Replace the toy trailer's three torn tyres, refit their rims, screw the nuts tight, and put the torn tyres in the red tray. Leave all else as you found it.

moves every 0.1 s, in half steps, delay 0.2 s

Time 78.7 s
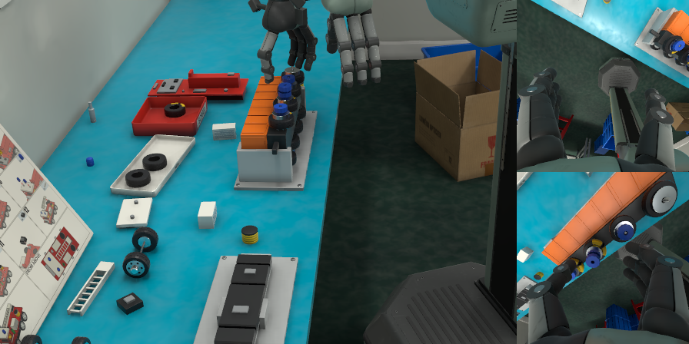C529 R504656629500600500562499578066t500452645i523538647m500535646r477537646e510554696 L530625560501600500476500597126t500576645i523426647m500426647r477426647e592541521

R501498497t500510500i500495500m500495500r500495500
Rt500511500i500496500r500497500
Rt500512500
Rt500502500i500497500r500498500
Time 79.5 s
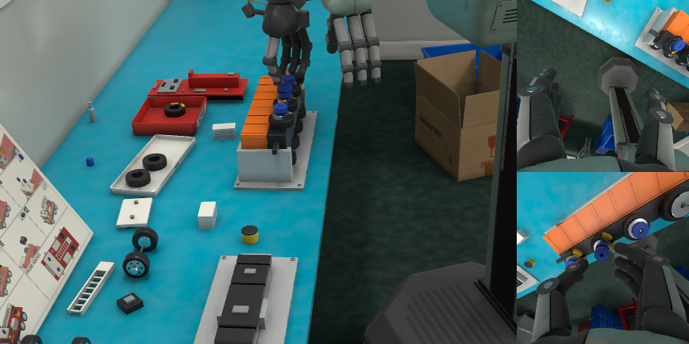C529 R504656626500600500555500584036t500470645i523523646m500524646r477524646e511554695 L530625560501600500476500597126t500576645i523426647m500426647r477426647e592541521

Rt500502500i500502500m500501500r500501499
R501500502r500501499
R498506501i500502500r500502500
R496514497
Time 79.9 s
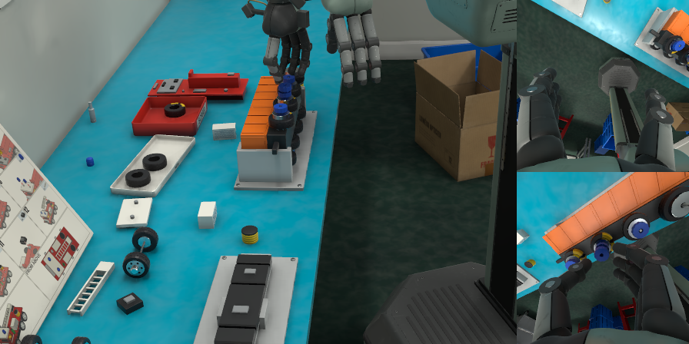C529 R504656626500600500555500584033t500474644i523524646m500524646r477524646e511554695 L530625560501600500476500597126t500576645i523426647m500426647r477426647e592541521

R497522499
R500526500t500501500i500499500m500499500r500499500
R503522501t500504500i500496500m500496500r500496500
R501514502
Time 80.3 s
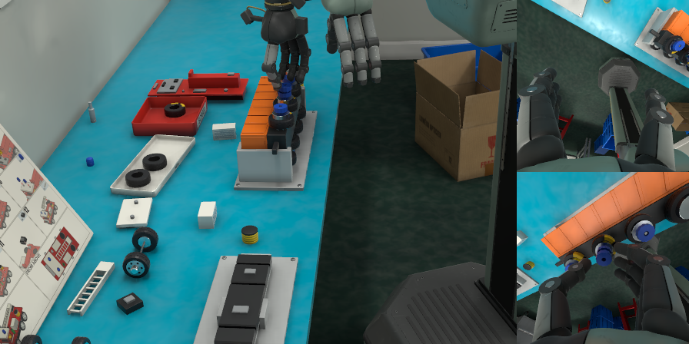C529 R503661626500600500555500584034t500473645i523525646m500525646r477525646e509556693 L530626560501600500476500597126t500576645i523426647m500426647r477426647e592541521

R502506504t500504500i500496500m500496500r500496500
Rt500504500i500496500m500496500r500496500
Rt500504500i500496500m500496500r500496500
Rt500501500i500496500m500499500r500496500
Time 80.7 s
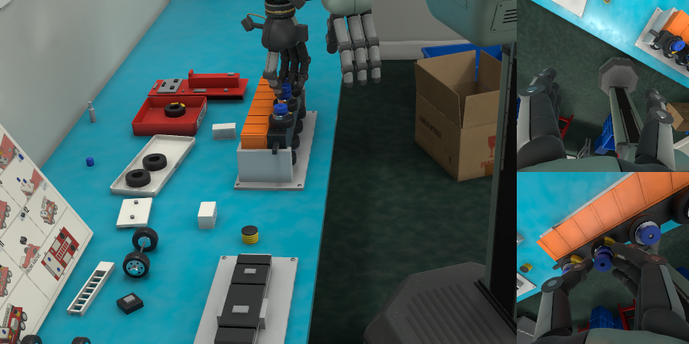C529 R503663626500600500555500584025t500477645i523520646m500520646r477520646e508558693 L530625560501600500476500597126t500576645i523426647m500426647r477426647e592541521

Rt500503499i500499500m500499500r500499500
Rt500508497i500498499m500496499r500498499
Rt500512496i500496498m500494498r500497498
Rt500510496m500493497
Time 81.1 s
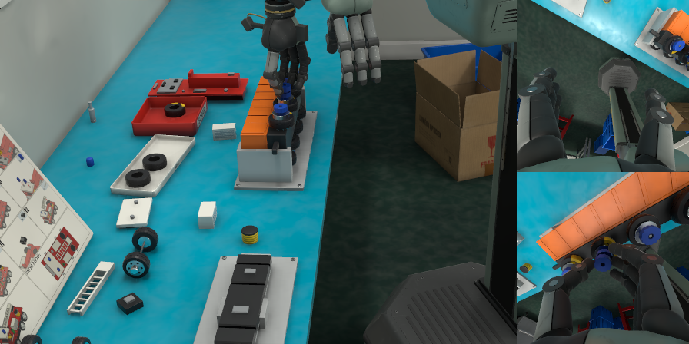C529 R503663626500600500555500584024t500479644i523517646m500520647r477517646e508558693 L530625560501600500476500597126t500576645i523426647m500426647r477426647e592541521

Rt500510497i500496499m500490497r500496499
Rt500507498m500488497
R501496502
R501486502t500507498m500487496
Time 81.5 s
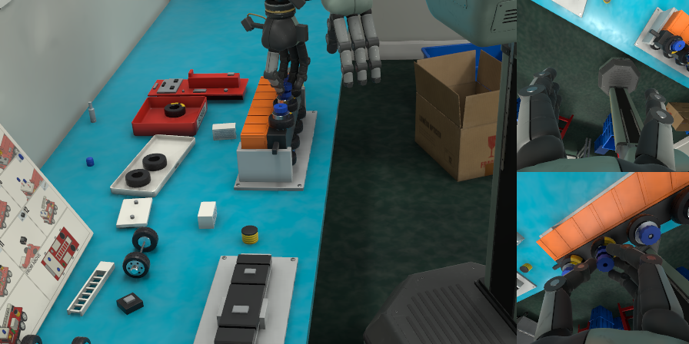C529 R503663626500600500555500584022t500483643i523513645m500522647r477513644e508558693 L530625560501600500476500597126t500576645i523426647m500426647r477426647e592541521

R503476505500498500500i500499500m500487496r500499500
R507476519500484500500
R508482536500470500500
R510490557500454500500
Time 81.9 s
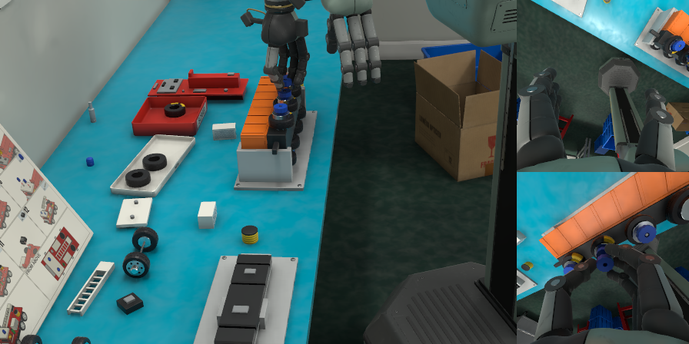C529 R503660627500600500551500586022t500483644i523512644m500522647r477512644e509555695 L530626560501600500476500597126t500576645i523426647m500426647r477426647e592541521

R513496574500440500500e515480559
R515500582500434500500
R515498582500432500500
R516498579500432500500
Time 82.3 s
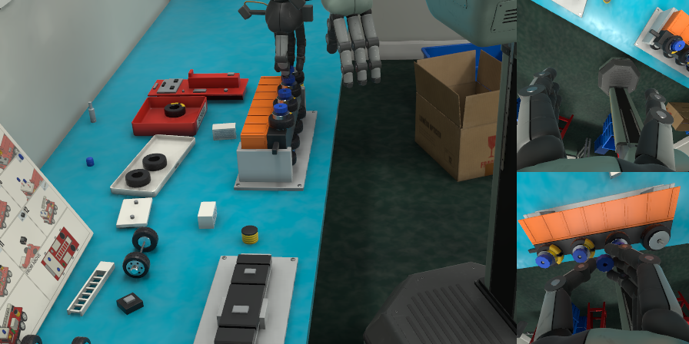C529 R506659642500600500511500599022t500483644i523512644m500522647r477512644e513551708 L530625560501600500476500597126t500576645i523426647m500426647r477426647e592541521

R516500579501432502500
R515500573503438501500t500508498i500499500m500486496
R512500563502444499500e512518563
R510502548502456499500e506524550
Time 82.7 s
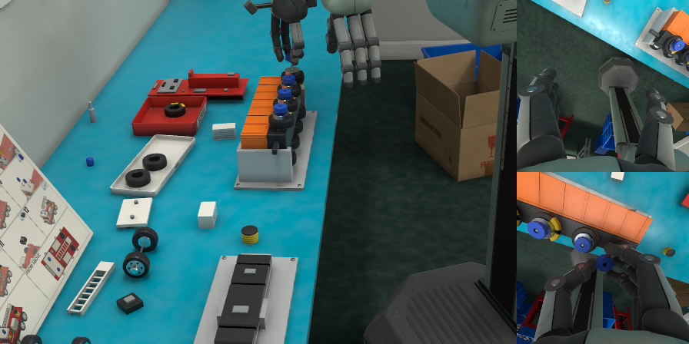C529 R509659658500600500462500593022t500483644i523511644m500522647r477512644e517551724 L530625560501600500476500597126t500576645i523426647m500426647r477426647e592541521

R507506534500472500500e506514531
R503508516500486500500e501506511
R502510504t500507498m500488497
R503508501t500506498i500501501m500489497r500500501
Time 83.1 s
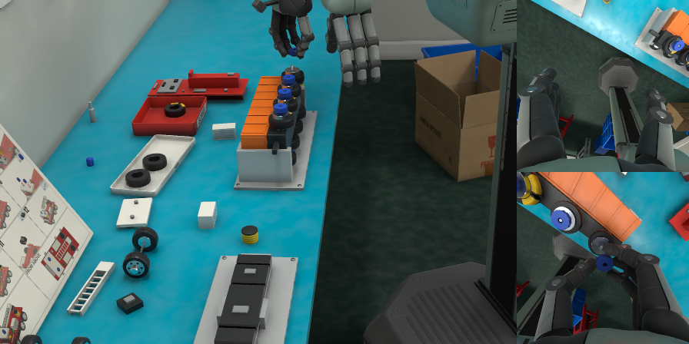C529 R510660666500600500442501581022t500483644i523511644m500522647r477512644e519554732 L530625561501600500476500597126t500576645i523426647m500426647r477426647e592541521

hold
Rt500505499i500501501r500501501
Rt500504499i500501500m500490497
Rt500503499i500502500r500502500
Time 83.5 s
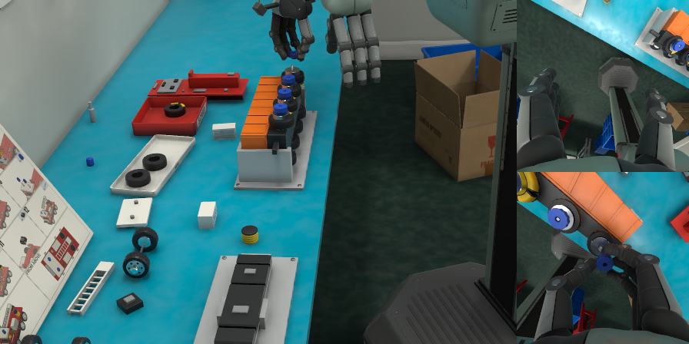C529 R510661666501600500442500581022t500482645i523512645m500522647r477512645e518555732 L530625560501600500476500597126t500576645i523426647m500426647r477426647e592542521

Rt500502499m500492497
Rm500492498r500502500
Rm500491497
R500500500t500507498i500499500m500490497r500499500
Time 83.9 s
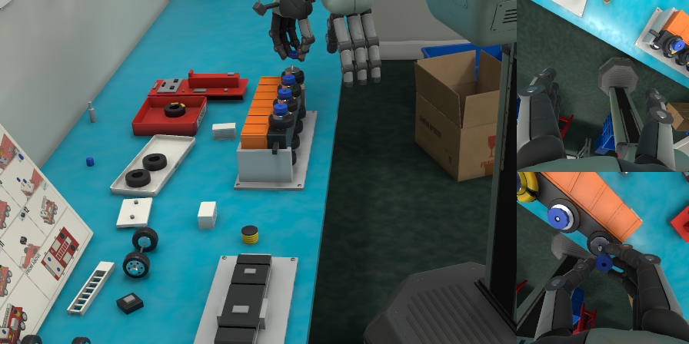C529 R510661666501600500442500581023t500480645i523514645m500521647r477514645e518555732 L530625560501600500476500597126t500576645i523426647m500426647r477426647e592542521

R496502491t500510497i500498500m500489497r500497500
R492504484t500511496i500497499r500497499
R492506484t500510497
R496508491t500507498i500499500m500490497
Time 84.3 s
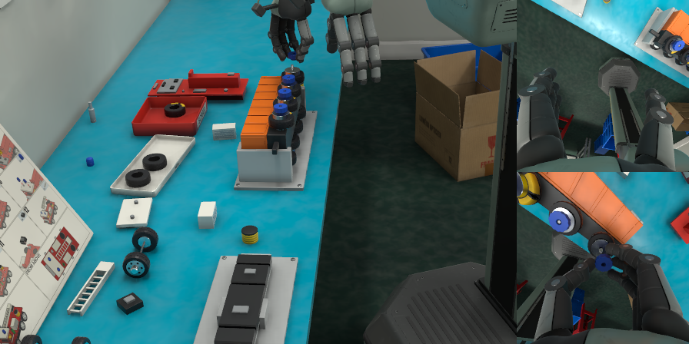C529 R509662664501600500442500581022t500482645i523512645m500521647r477512645e517555729 L530625560501600500476500597126t500576645i523426647m500426647r477426647e592542521

R498510496t500505498i500501500r500501500
R500510500t500504499i500502501m500490497r500502501
Rt500503499m500491498
R503500501t500503499i500502501r500502501
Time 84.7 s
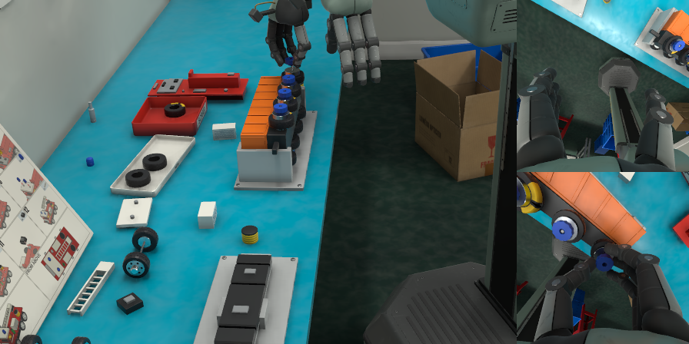C529 R508664663501600500442500581022t500482645i523512645m500521647r477512645e515556728 L530625560501600500476500597126t500576645i523426647m500426647r477426647e592542521

Rm500492498
Rt500503499
hold
hold
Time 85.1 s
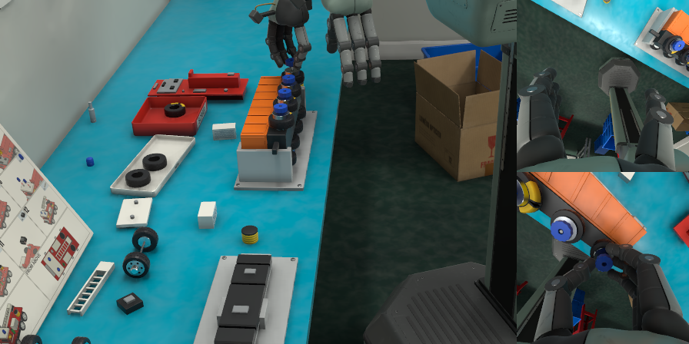C529 R508664663501600500442500581023t500481645i523513646m500521647r477514646e515556728 L530625560501600500476500597126t500576645i523426647m500426647r477426647e592542521

R503500501
hold
R503500501
hold
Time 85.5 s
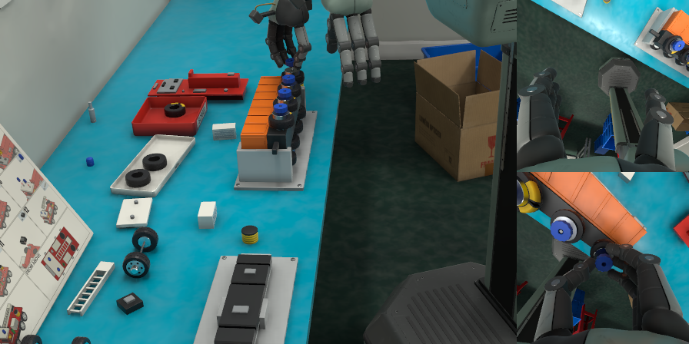C529 R508664663501600500442500581023t500481645i523514646m500521647r477514646e515556728 L530625560501600500476500597126t500576645i523426647m500426647r477426647e592542521

R503498501
hold
hold
R503506501
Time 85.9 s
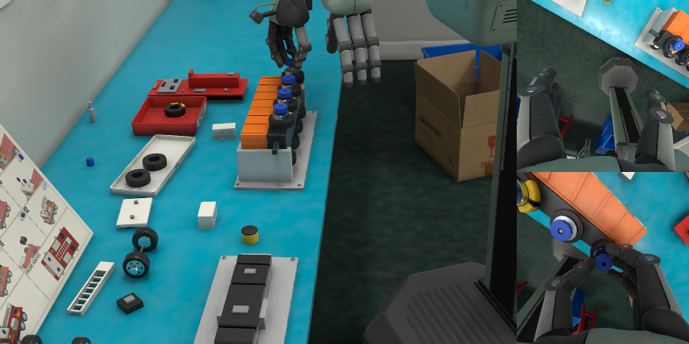C529 R508664663501600500442500581023t500481645i523514646m500521647r477514646e515556728 L530625560501600500476500597126t500576645i523426647m500426647r477426647e592542521

R503512501500506500500
R503508501500544500500
R500502500500584500500e496508500
R500500500500604500500
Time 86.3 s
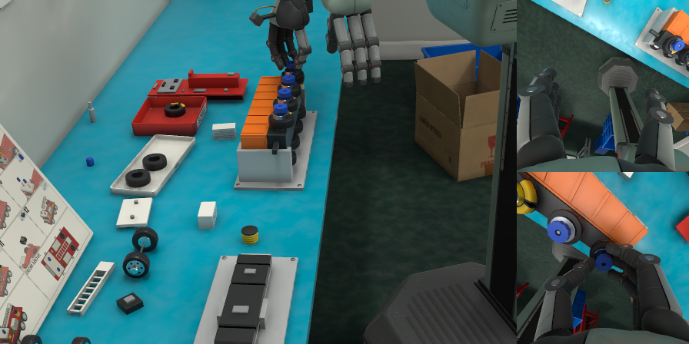C529 R508666663500600500453500588023t500481645i523514646m500521647r477514646e515558728 L530625560501600500476500597126t500576645i523426647m500426647r477426647e592541521

R500500500500608500500
R500500500498608501500t500504499m500491498e495510504
R501500502498608501500m500492498
R501500502500608500500
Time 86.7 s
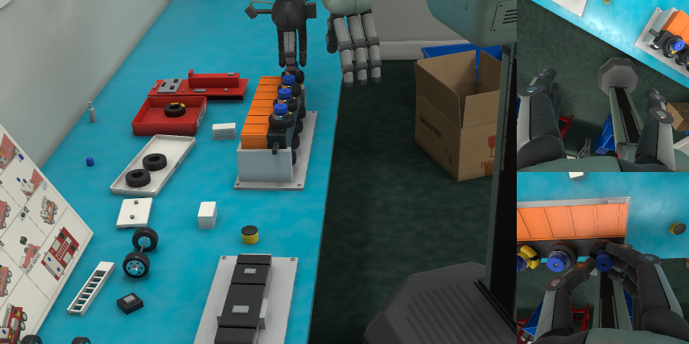C529 R508666663500600500530500595023t500481645i523514646m500521647r477514646e514560728 L530625560501600500476500597126t500576645i523426647m500426647r477426647e592542521

R501500502500606500500e496510500
R501500502500608500500
R501500502498608501500
R501500502498608501500e497508504
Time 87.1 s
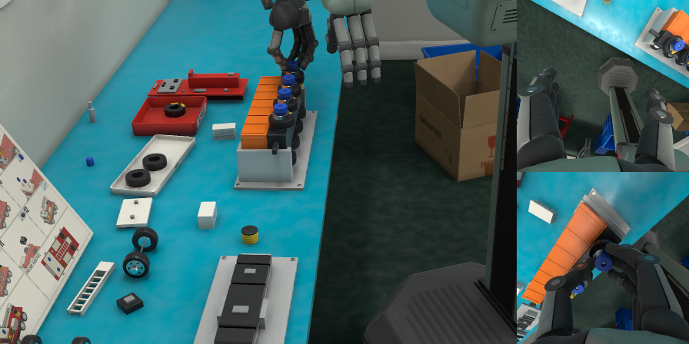C529 R508666663500600500590500544023t500480645i523514646m500520647r477514646e513562729 L530626560501600500476500597126t500576645i523426647m500426647r477426647e592542521

R501500502500608500500
R501500502499608498500m500493498
R501500502498608501500e497510504
R502500504498606501500
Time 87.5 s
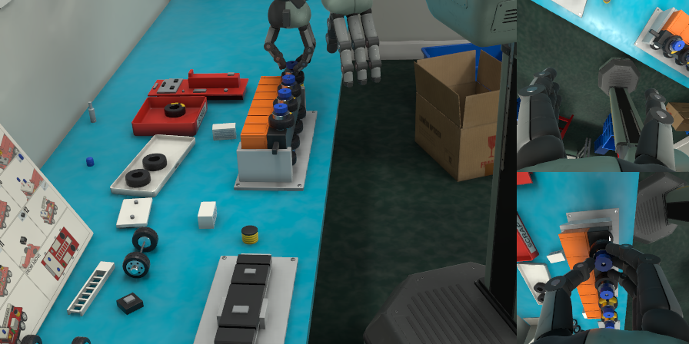C529 R508666663500600500594500465023t500480645i523514646m500520647r477514646e512564731 L530625560501600500476500597126t500576645i523426647m500426647r477426647e592542521

R504500503500608500500
R504500503499608498500e497506499
R503500501500608500500
R503500501500608500500
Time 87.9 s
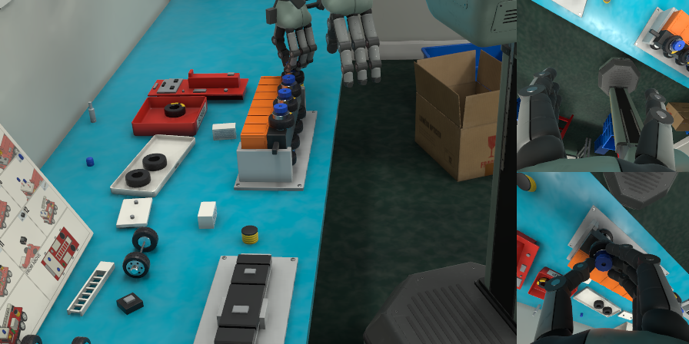C529 R508666663500600500540500408023t500480645i523514646m500521647r477514646e512565731 L530625560501600500476500597126t500576645i523426647m500426647r477426647e592542521

R504500500500606500500e495510503
R504500500498606501500
R504500500498606501500e498506501
R504500500499608498500
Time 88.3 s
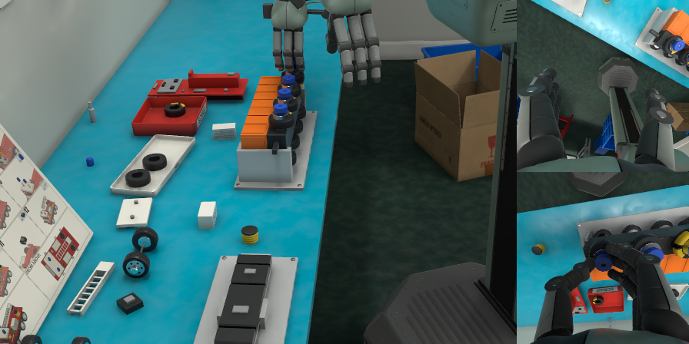C529 R508666663500600500461500408023t500480645i523514646m500520647r477514646e511567732 L530625560501600500476500597126t500576645i523426647m500426647r477426647e592542521

R504500500499600498500t500503499m500495499
R503500501500562500500t500501500m500498500e497504499
R503500501500516500500t500499500m500501500
R503500501500458500500i500501500r500501500
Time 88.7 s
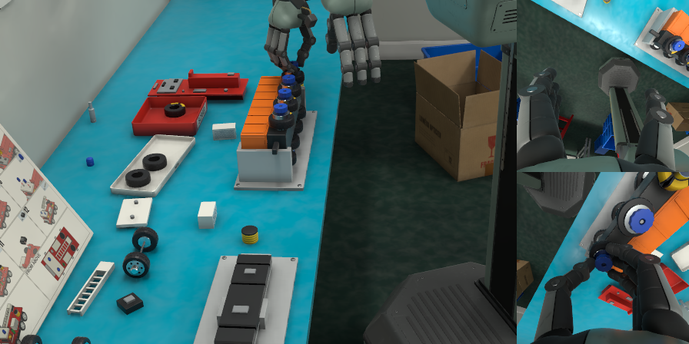C529 R508666663500600500412500452023t500480645i523514646m500521647r477514646e511569732 L529625560501600500476500597126t500576645i523426647m500426647r477426647e592542521

R501500502500412500500t500499500i500502500r500502500e501494497
R501500502501394502500t500498500i500502500m500501500
R501498502501392502500t500496500i500504500m500502500r500504500
R501498502500390500500t500494499i500508500m500505499r500508500e504492498
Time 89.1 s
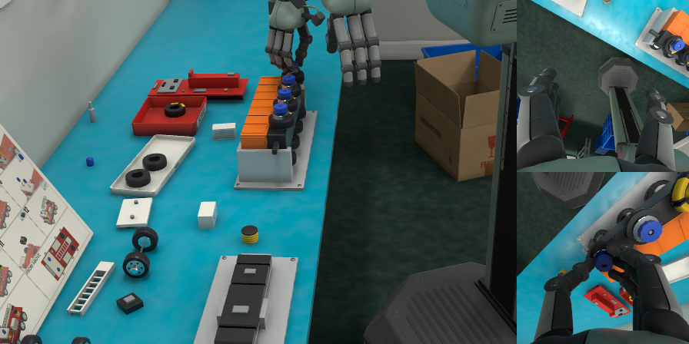C529 R508666664500600500448500415026t500479645i523515646m500523647r477515646e511567732 L530625560501600500476500597126t500576645i523426647m500426647r477426647e592541521

R498498501500390500500i500508500m500504499
R500498500500390500500t500497500m500501500r500506501
R500500500500392500500t500499500i500504501m500499500e502492495
R500500500501392502500
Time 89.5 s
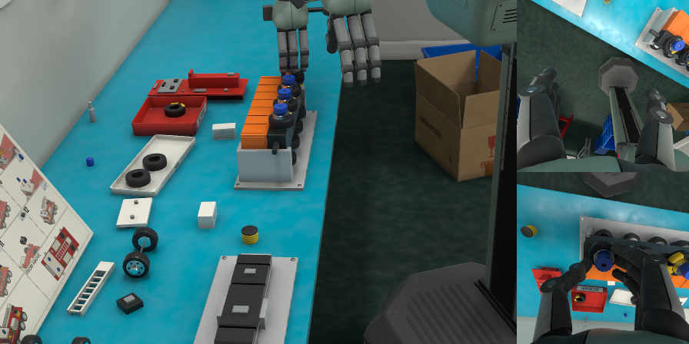C529 R508666664500600500528500404035t500474645i523523646m500526647r477522646e512566732 L530625560501600500476500597126t500576645i523426647m500426647r477426647e592541521

R500498500501390502500
R502498499500390500500r500501500e501492493
R502498499500390500500
R502498499501392502500
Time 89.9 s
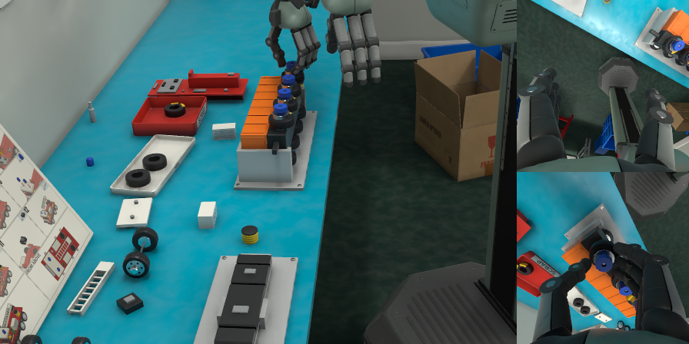C529 R508666663500600500590499456034t500474645i523525647m500525647r477524647e512564731 L530625560501600500476500597126t500576645i523426647m500426647r477426647e592541521

R502500499501392502500e502490490
R502500499501390502500
R502498499500390500500
R503498501500390500500e503492492
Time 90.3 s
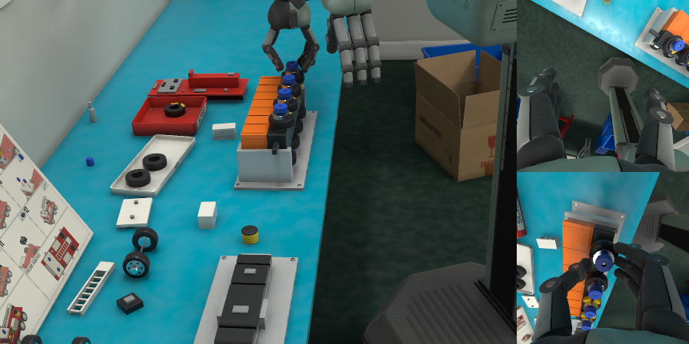C529 R508666663500600500594500535034t500474645i523525647m500525647r477525647e513562730 L530626560501600500476500597126t500576645i523426647m500426647r477426647e592542521

R503498501501390502500
R504498500501390502500
R504498500500390500500e503488492
R503500501500390500500
